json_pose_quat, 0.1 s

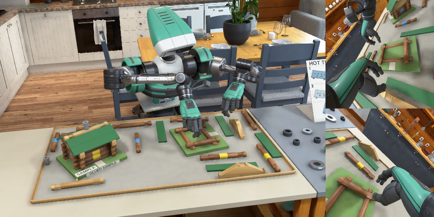R 681 -126 922, -1 0 -100, 99 -12 -1, 31, tips 15 24 125, 23 70 126, 6 70 125, -10 40 66, -22 39 60. L 606 86 934, 0 1 -100, -51 86 0, 26, tips 15 -26 124, 24 -67 125, 6 -68 125, -10 -40 66, -22 -39 60. Base. Camera 1822 -694 1627, -85 32 -42, 37 93 -4
{"right": {"position": [0.681, -0.126, 0.922], "rotation": [0.000, -0.749, -0.663, 0.003], "gripper": 0.031, "thumb": [0.015, 0.024, 0.125], "index": [0.023, 0.070, 0.126], "middle": [0.006, 0.070, 0.125], "ring": [-0.010, 0.040, 0.066], "little": [-0.022, 0.039, 0.060]}, "left": {"position": [0.606, 0.086, 0.934], "rotation": [0.001, -0.266, 0.964, 0.003], "gripper": 0.026, "thumb": [0.015, -0.026, 0.124], "index": [0.024, -0.067, 0.125], "middle": [0.006, -0.068, 0.125], "ring": [-0.010, -0.040, 0.066], "little": [-0.022, -0.039, 0.060]}, "base": [0.000, 0.000, 0.000]}

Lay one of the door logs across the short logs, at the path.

{"right": {"position": [0.723, -0.090, 0.907], "rotation": [-0.002, -0.772, -0.636, 0.000], "thumb": [0.015, 0.023, 0.125], "middle": [0.006, 0.071, 0.125], "little": [-0.021, 0.039, 0.060]}, "left": {"position": [0.594, 0.116, 0.933], "rotation": [-0.004, -0.185, 0.983, 0.003], "little": [-0.021, -0.039, 0.059]}}
